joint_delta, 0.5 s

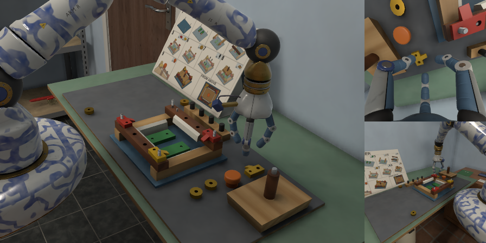R joints -4 52 -39 81 35 60 -82, 576 -183 86, 0 0 -100, 76 65 0, 46, tips 0 -31 147, 27 16 147, -27 15 147. Torso joints 580. Base. Camera 1 -744 609, 48 71 -51, 84 -54 3

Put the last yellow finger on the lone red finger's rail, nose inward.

R577522599457427466090501t500500500i500500500m499501500
